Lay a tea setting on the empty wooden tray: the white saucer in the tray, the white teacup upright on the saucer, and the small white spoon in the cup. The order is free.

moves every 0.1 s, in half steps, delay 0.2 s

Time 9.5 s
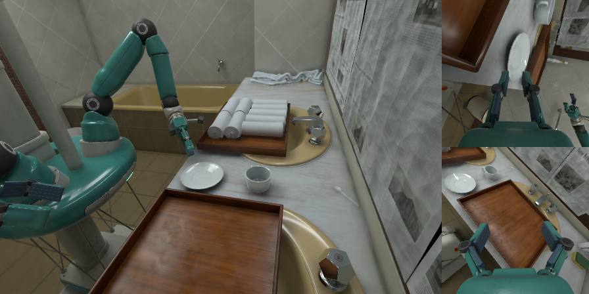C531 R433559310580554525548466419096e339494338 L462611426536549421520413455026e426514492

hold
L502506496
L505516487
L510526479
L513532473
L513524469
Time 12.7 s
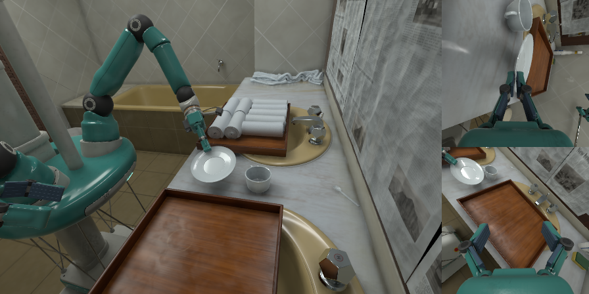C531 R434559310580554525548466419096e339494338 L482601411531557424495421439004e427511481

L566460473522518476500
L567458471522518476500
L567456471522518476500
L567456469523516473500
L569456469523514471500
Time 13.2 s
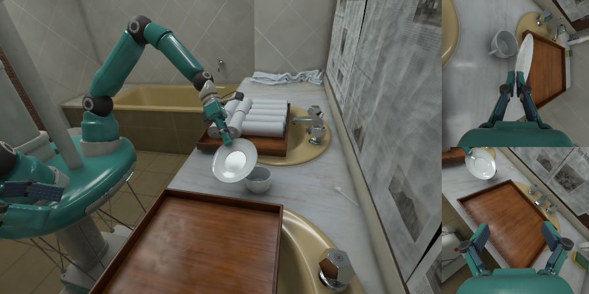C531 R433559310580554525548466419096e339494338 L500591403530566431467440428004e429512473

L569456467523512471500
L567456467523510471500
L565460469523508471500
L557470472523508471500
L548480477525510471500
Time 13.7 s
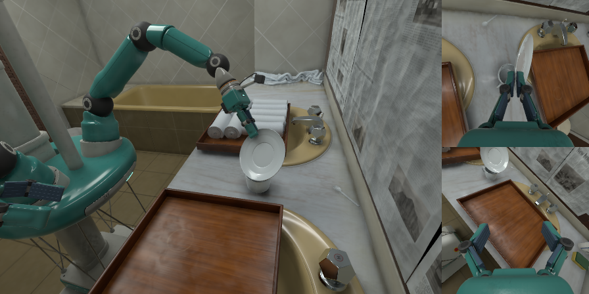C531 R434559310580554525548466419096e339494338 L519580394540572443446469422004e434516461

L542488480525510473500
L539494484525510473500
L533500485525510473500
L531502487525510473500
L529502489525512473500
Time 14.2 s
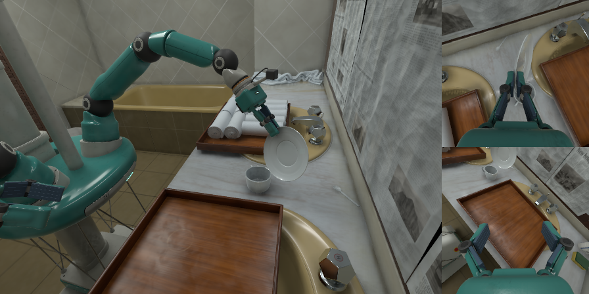C531 R434559310580554525548466419096e339494338 L532577388554573457435503424004e439524450

L527504489525512473500
L525508491525510473500
L523508492526510475500
L521508490526512475500
L521510492526512475500
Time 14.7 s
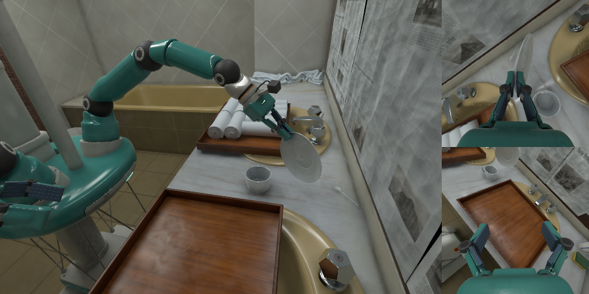C531 R434559310580554525548466419096e339494338 L540580385567567468432537436004e441529443

L519512492525510473500
L519512494527510473500
L519512494528510475500
L519514494528510475500
L519514494528512475500
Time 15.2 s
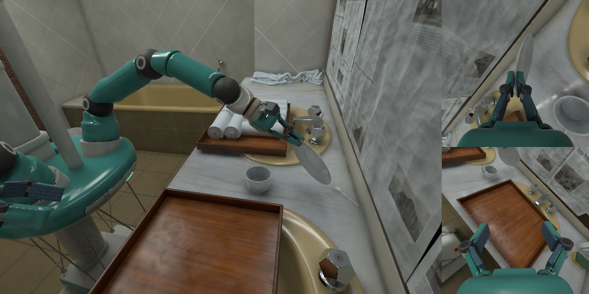C531 R434559310580554525548466419096e339494338 L546584383579557477439566457004e442535437

L517514492526512475500
L517514494525510473500
L517516494527510473500
L518516496528510475500
L516514496524510477500
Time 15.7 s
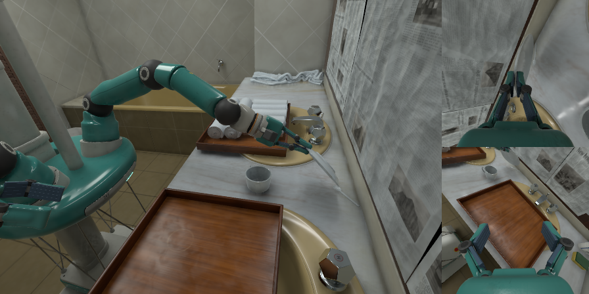C531 R434559310580554525548466419096e339494338 L551589381588543481454587482004e444542433

L512510497518508484500
L508506495511506489500
L502500498505504493500
hold
hold
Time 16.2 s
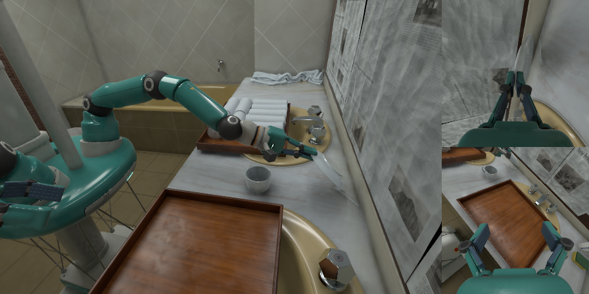C531 R434559310580554525548466419096e339494338 L554593379593532481467594501004e446550431

hold
L504500498
L508508497
L512518495
L514524495
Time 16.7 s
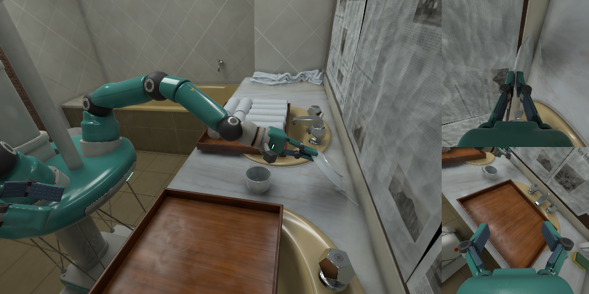C531 R434559310580554525548466419096e339494338 L555594379593532481467595501004e446551431

L512522497
L506516499
L502510500502500498500
L498506498
hold
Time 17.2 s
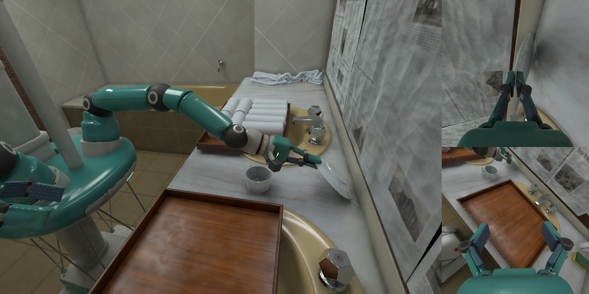C531 R434559310580555525548466419096e339494338 L558600378593532481467595501004e447560429

hold
hold
L494496503
L490496503
L483496506
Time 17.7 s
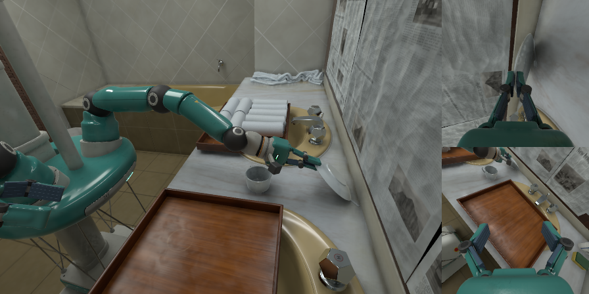C531 R434559310580554525548466419096e339494338 L557601378593532481468595502004e447561428

L477496506
L475494507500500504500
L475494509501500508500
L469492513501500510500
L463488516501500512500
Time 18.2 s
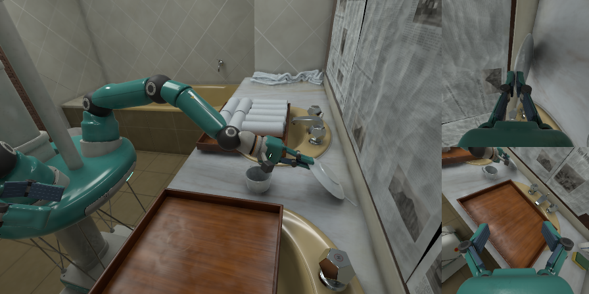C531 R434559310580554525548466419096e339494338 L552601380592533481467594502004e446553431

L459486514501500514500
L459486514501500514500
L459486514501500514500
L457486514501500514500
L457484516500500516500
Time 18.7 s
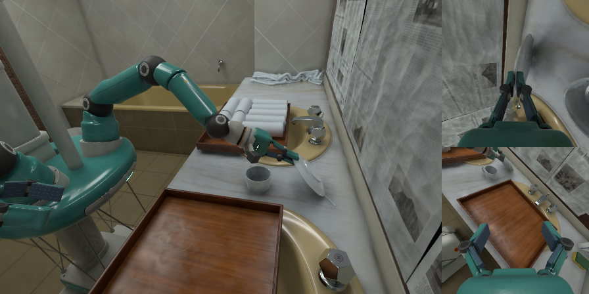C531 R434559310580554525549466419096e339494338 L542598384588544481456590503004e444540436

L457484516500500516500
L459486516501500514500
L459486514501500514500
L459486514502500516500
L461488514501500514500
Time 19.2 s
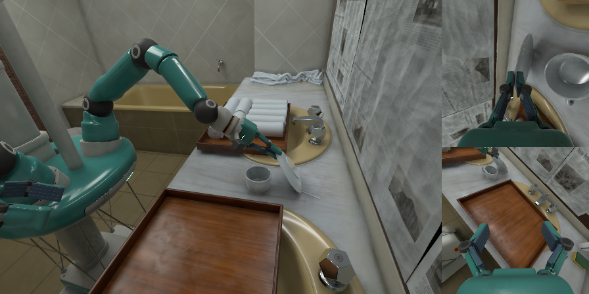C531 R434559310580554525549466419096e339494338 L531595388581556482444583503004e439527441

L469490513501500510500
L481492508501498508500
L490494503
L496496500500500500500
hold
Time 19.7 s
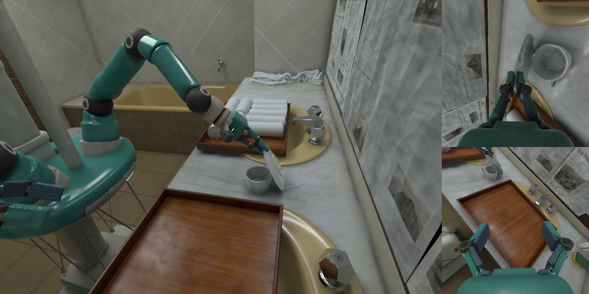C531 R434559310580554525549466419096e339494338 L523593391574565483435576504004e435520445

hold
L502486500
L504472500498500500500
L506452497492498503500
L508440495486496505500
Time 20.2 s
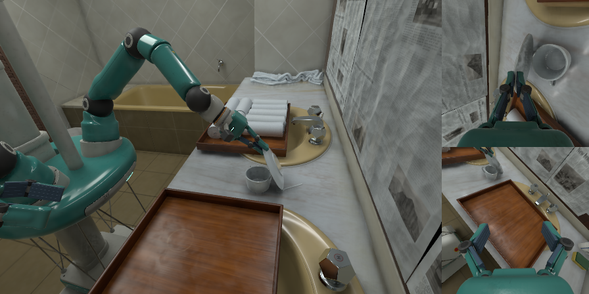C531 R434559310580554525548466419096e339494338 L523592391574565482435576504004e434520445

L510444495479492508500
L507456493471490511500
L505468493465490514500
L503472494465490516500
L501476494467490515500
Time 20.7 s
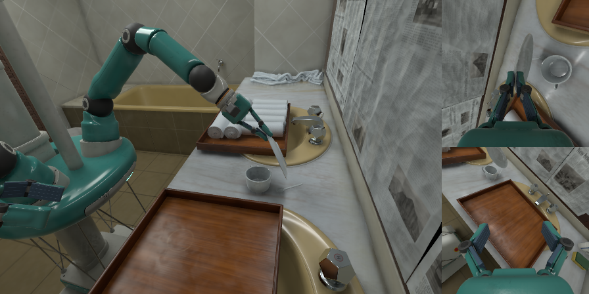C531 R434559310580554525548466419096e339494338 L525579389570567474429569486004e432517448

L499480492467488515500
L495486490468488517500
L493488489470488517500
L491490487470488519500
L486494485470488521500
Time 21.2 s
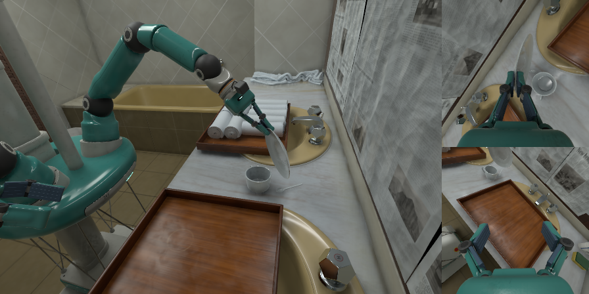C531 R434559310580554525548466419096e339494338 L525575387563567461423548459004e433516451

L482498484470490521500
L480500482470490521500
L478504480472488523500
L473510477472488525500
L471514475474488525500
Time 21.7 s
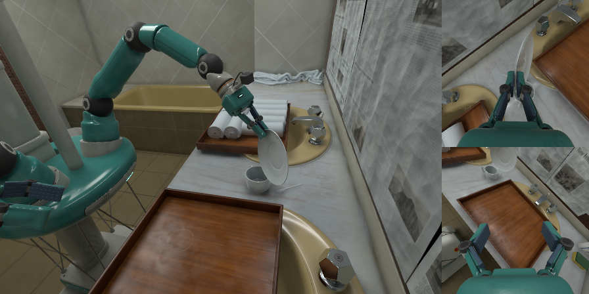C531 R434559310580554525548466419096e339494338 L521575382554566448421518441004e433516452

L469518475474490525500
L465520473475490527500
L461524472477490529500
L459528468479490528500
L457532468479490530500
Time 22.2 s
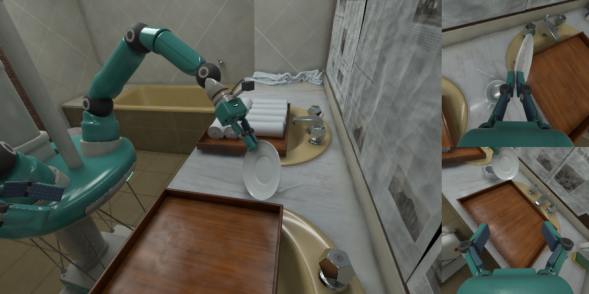C531 R434559310580554525548466419096e339494338 L513580375544565438428484432004e434517452

L457530468477490531500
L455528468477490529500
L453528469479488528500
L453526469479486530500
L451524469479486530500
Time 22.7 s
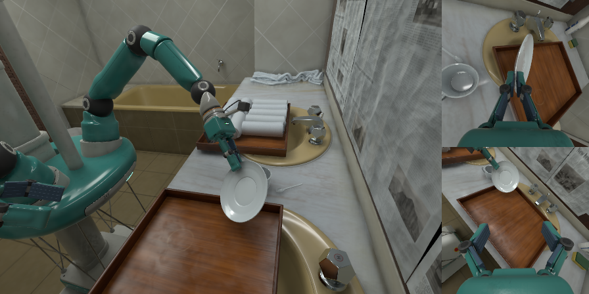C531 R434559310580554525548466419096e339494338 L501590367533562429444453432004e435518450

L451524469481486528500
L451522469481484528500
L451520471481482528500
L449518471481482528500
L447518469483482528500
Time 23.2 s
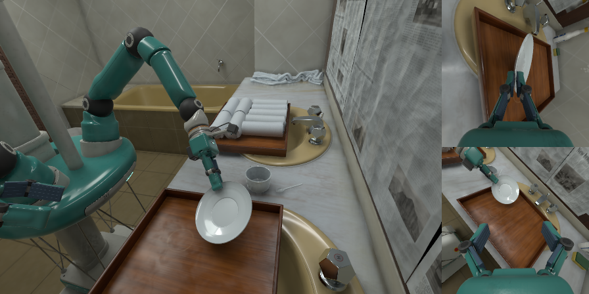C531 R434559310580554525548466419096e339494338 L488598358528557422470429437004e435520446

L445516470483480528500
L445516471483480528500
L449514475485480528500
L453510477487480526500
L462506482490486517500
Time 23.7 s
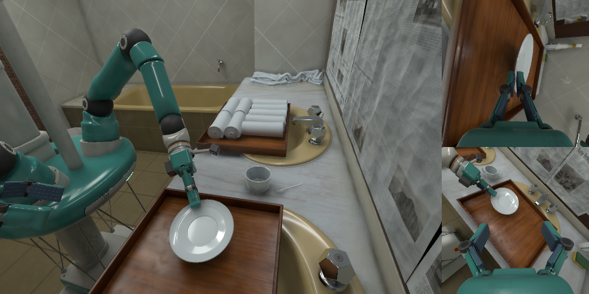C531 R433559310580554525548466419096e339494338 L473603350528552419501415447004e433520440

L473504489493490511500
L487500495
hold
L500496500
L500496500
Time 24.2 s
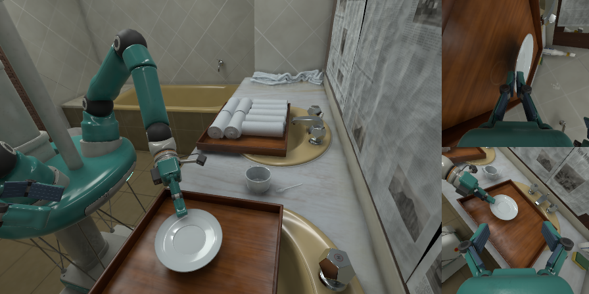C531 R434559310580554525548466419096e339494338 L466605346530550419517413453004e430520435

L500498500
L500506500
L500516500
L498528502
L498532502
L498526500
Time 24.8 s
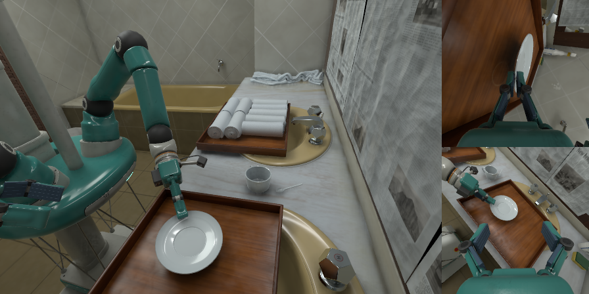C531 R433559310580554525548466419096e339494338 L466607346530550419517413453004e431521434

L500514500500500500518
L500504500
hold
hold
hold
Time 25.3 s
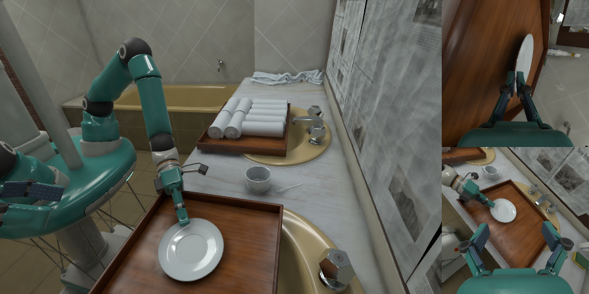C531 R433559310580554525548466419096e339494338 L466613346530550419517413453004e434525432

hold
hold
hold
L495496509
L492492519
L489478529
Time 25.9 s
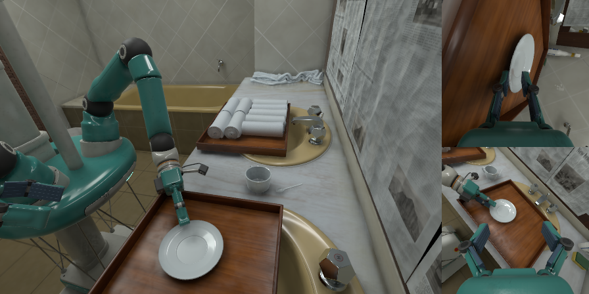C531 R433559310580554525548466419096e339494338 L467614346530550419517413453024e434526432

L488464537500500500507
L496448537503506494500
L507438531507512487517
L517452528510518483500
L525474528514522478512
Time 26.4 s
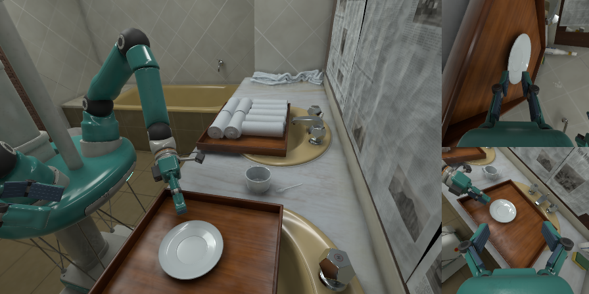C531 R433559310580554525549466419096e339494338 L464607354530550419514413452028e431518440

L531486525514522476500
L531492525514522476514
L531492527516524476500
L531494527516524476512
L533494527516522476500
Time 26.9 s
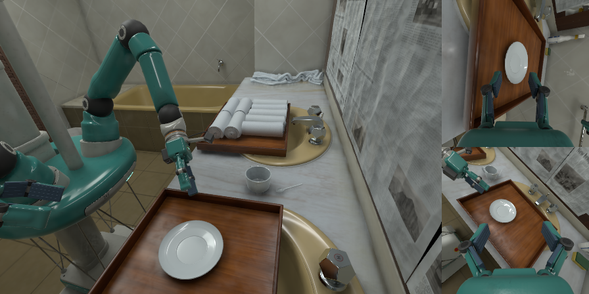C531 R434559310580554525548466419096e339494338 L471599361525554420487420442056e430514449

L535496529518520478511
L535496529518520478500
L537498530518520478500
L539498530520520478500
L541500532522518478500
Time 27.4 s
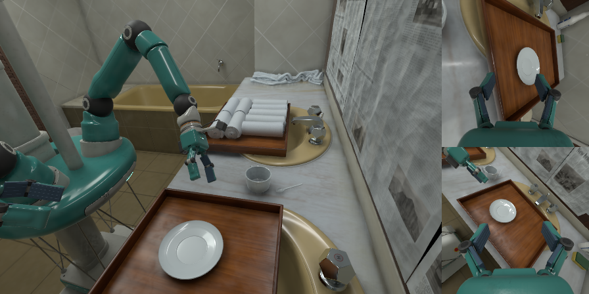C531 R433559310580554525548466419096e339494338 L481599369521562424459435436076e432515453

L544502534522518478500
L546502534524518477520
L550504535524516477500
L552504537524514477500
L552506539526514479500
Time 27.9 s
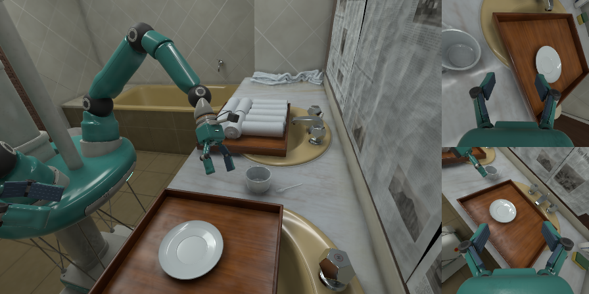C531 R433559310580554525548466419096e339494338 L493599378522571434436459435076e435517455

L554506539528514479500
L554508537526512479500
L552508535522508482500
L539506526519504486500
L524502516513502491500
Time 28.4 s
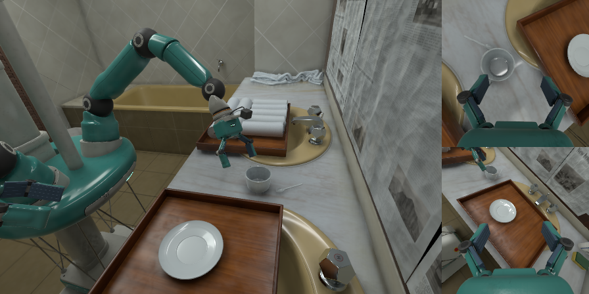C531 R433559310580554525548466419096e339494338 L508601388529580448422488438096e438522455

L511498507
hold
hold
L498498500
hold
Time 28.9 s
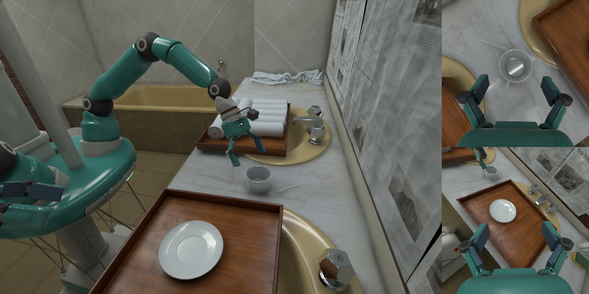C531 R433559310580554525548466419096e339494338 L514603392534583456421500439096e440524454

hold
L504506496
L507518487
L514536478
L519546472
L519546474
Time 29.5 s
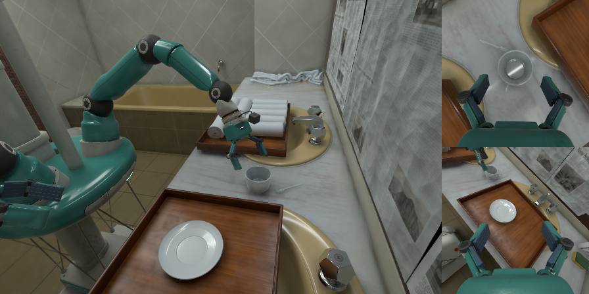C531 R433559310580554525548466419096e339494338 L515606390534583456421500439096e441526452

L516538478
L511526485
L505514491
L502504496
hold
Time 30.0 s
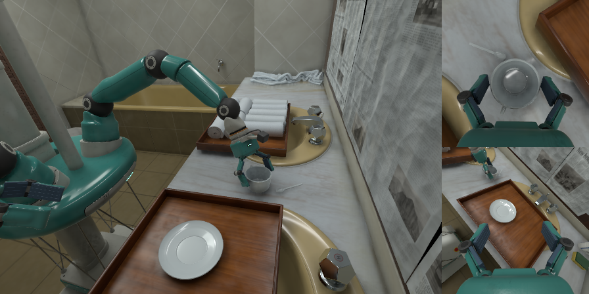C531 R434559310580554525548466419096e339494338 L520617384534583456421500439096e446537446

L500498500
L500498500500502500474
hold
hold
L498496502
hold
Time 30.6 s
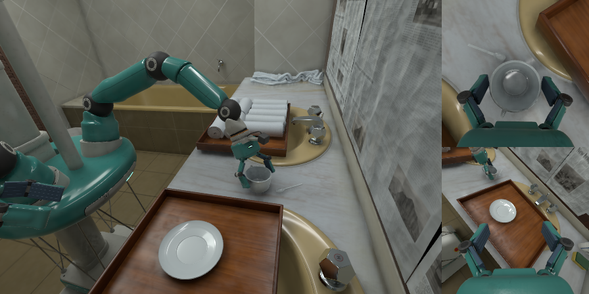C531 R434559310580554525548466419096e339494338 L520617384534583455420500440096e446538445

hold
hold
hold
L500496500500500500490
hold
hold
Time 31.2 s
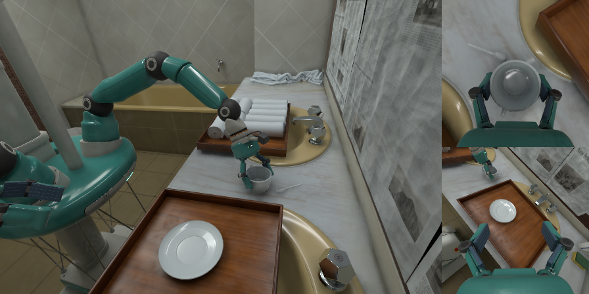C531 R434559310580554525548466419096e339494338 L520617384534583455420500440078e446538446

hold
hold
hold
L498484500
L496468498
L489446487500504500500
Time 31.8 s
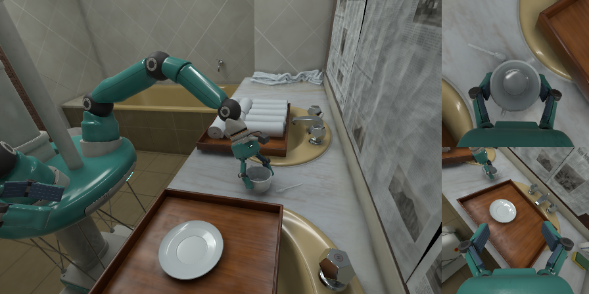C531 R434559310580554525548466419096e339494338 L520617384533583455420500440078e446538446

L475432472500510500500
L459436452500518498500
L443454435500524500500
L434468424500526500500
L434472422500526500500
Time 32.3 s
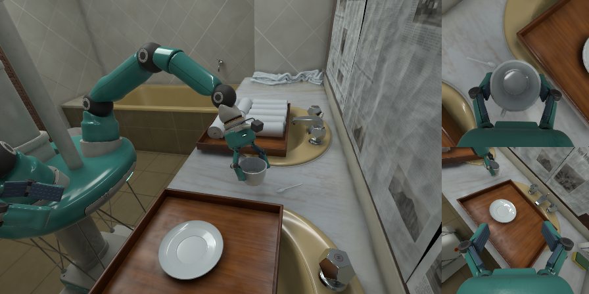C531 R433559310580554525548466419096e339494338 L514603376530583452415500448078e442531444

L432478423500528500500
L432484423498528500500
L432492423500526500500
L432496423500524500500
L432500423500524500500
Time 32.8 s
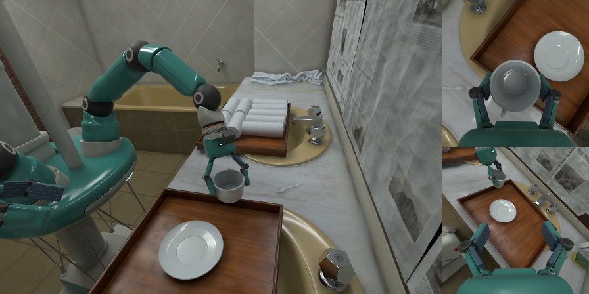C531 R434559310580554525548466419096e339494338 L495598355516583447404500471078e437528434

L432506425498524500500
L436510428498522500500
L443510435500518500500
L457508454500512500500
L473504473500508500500
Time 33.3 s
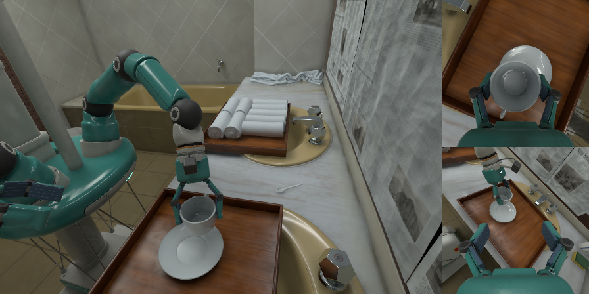C531 R434559310580554525548466419096e339494338 L477601334505583444400500492078e432532422

L489500487498504500500
hold
hold
hold
L498506502
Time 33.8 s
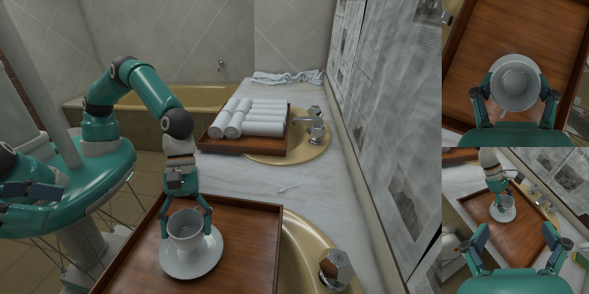C531 R434559310580554525548466419096e339494338 L473602328501583444400500498078e430535416

L498520502
L500532500
L500536500
L498530502
L498516502500500500518
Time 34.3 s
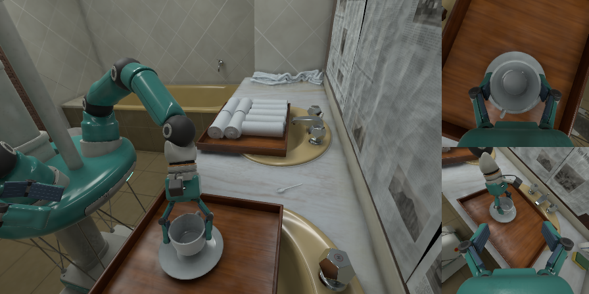C531 R434559310580554525548466419096e339494338 L473608328502583444400500498078e430537416

L500504500
L500500500
hold
hold
hold
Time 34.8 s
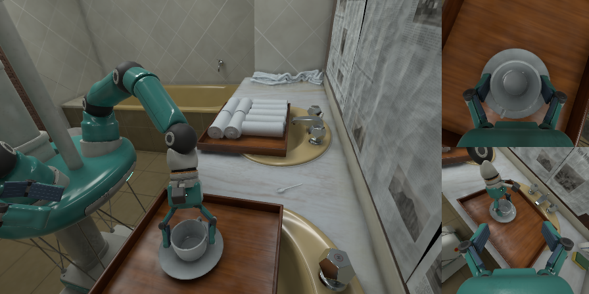C531 R433559310580554525548466419096e339494338 L473611328501583444400500498093e431539416

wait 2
L499486508
L498474516
L499456528
L502444538500500500490
L519446548500492502500
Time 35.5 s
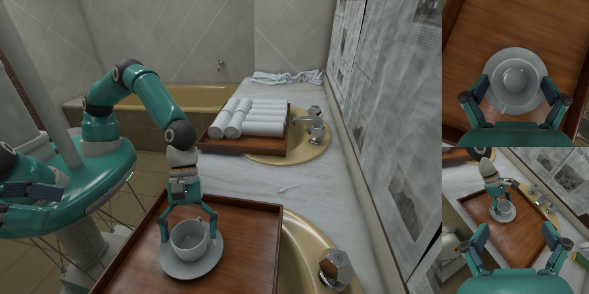C531 R434559310580554525548466419096e339494338 L473609330502583444400500498096e431536417

L540460556500482504475
L562482560500474504500
L576498559500468504469
L582508558500466502500
L580508558500466502500
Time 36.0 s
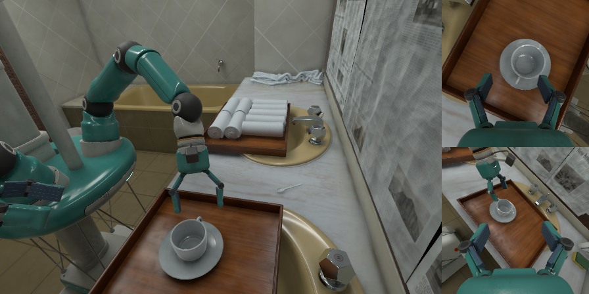C531 R433559310580554525548466419096e339494338 L481598343507583444401498485079e432527428

L579510560500466502500
L579512560502466500481
L579514560502466498500
L577516560502466498500
L577518562502466498500
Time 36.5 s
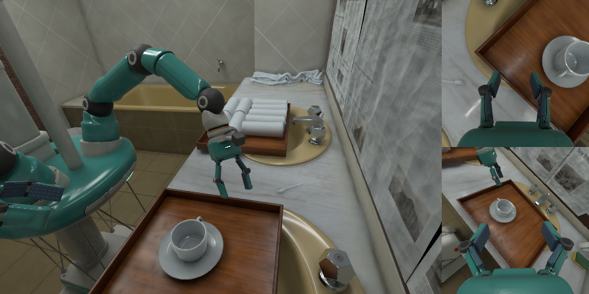C531 R433559310580554525548466419096e339494338 L503602360522583449411496455054e439531435

L577518560502466496500
L570518557502468496500
L562516552502472496500
L544512540502480498500
L527506523502486498500
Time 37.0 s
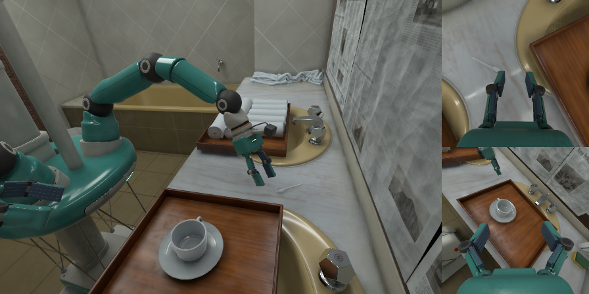C531 R434559310580554525548466419096e339494338 L524607376538583459429498430040e444539439

L513502511
hold
hold
hold
hold
